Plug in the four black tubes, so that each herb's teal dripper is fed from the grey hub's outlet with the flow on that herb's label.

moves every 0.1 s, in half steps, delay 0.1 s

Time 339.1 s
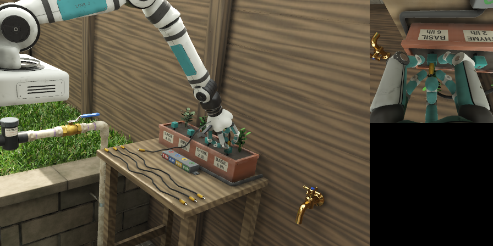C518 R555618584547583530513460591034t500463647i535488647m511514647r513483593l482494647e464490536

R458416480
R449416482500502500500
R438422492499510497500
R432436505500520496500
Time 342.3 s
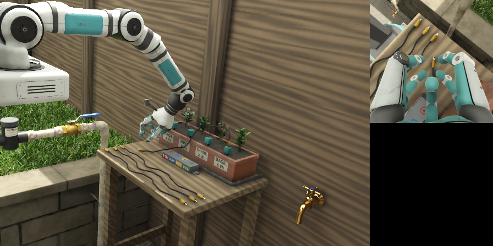C518 R475637622446584507575545548034t500463647i535488647m511514647r513483593l482494647e452517563

R496516500
hold
hold
hold
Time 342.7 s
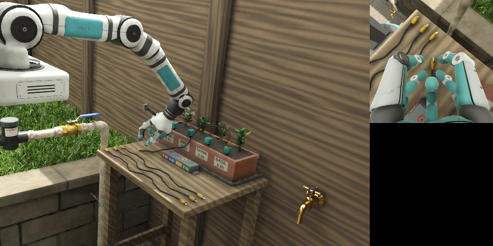C518 R474641623446584507575544548034t500463647i535488647m511514647r513483593l482494647e452522563

hold
R502498496
hold
R502496496
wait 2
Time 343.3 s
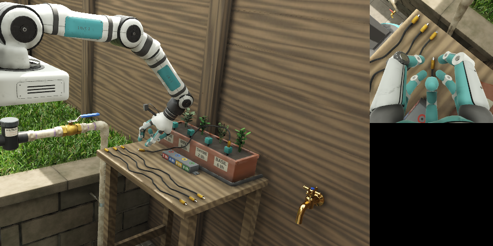C518 R474641622446584507576544548034t500463647i535488647m511514647r513483593l482494647e452523563

R499502497
R500516500502508501500
R500530500502516501500
R499534497500514500500
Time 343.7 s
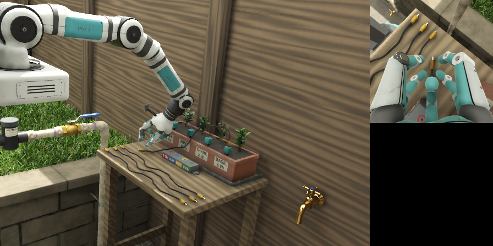C518 R474642623446584508576544548034t500463647i535488647m511514647r513483593l482494647e452524562

R499532497
R501524498
R499518497
R499512497
